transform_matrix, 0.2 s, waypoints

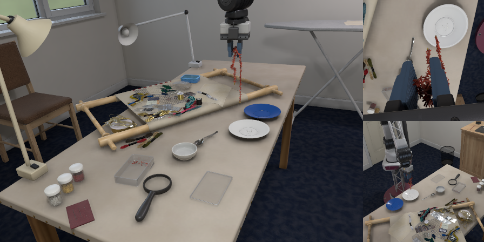R 859 302 289, 0 0 -100, -60 -80 0, 19. Camera -68 787 540, 86 -25 -44, -31 -95 -7
matrix: 0.797 -0.604 0.000 0.859 -0.604 -0.797 0.003 0.302 -0.001 -0.002 -1.000 0.289; gripper: 0.019

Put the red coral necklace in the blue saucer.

matrix: 0.796 -0.605 0.001 0.878 -0.605 -0.796 -0.001 0.250 0.002 0.000 -1.000 0.284; gripper: 0.000
